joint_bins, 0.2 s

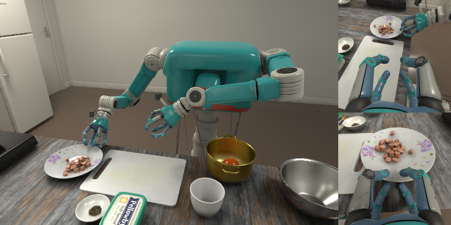R joints -15 34 16 126 34 -56 143, 413 -464 29, 81 -3 -58, -44 -68 -58, 32, tips 0 -23 122, 23 0 122, 0 22 122, -22 0 122. L joints 93 19 -85 93 -114 29 -16, 414 -195 143, 15 -77 -62, -60 -57 57, 36, tips 0 25 123, 25 0 123, 0 -24 123, -25 0 123. Torso joints 368. Camera 1101 29 551, -88 -20 -43, -22 98 0

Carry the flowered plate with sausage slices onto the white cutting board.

133 129 126 123 127 128 128 64 128 128 128 128 128 129 128 129 129 126 128 129 128 128 128 128 128 128 128 73 128 128 128 128 128 128 128 128 128 128 128 128 128
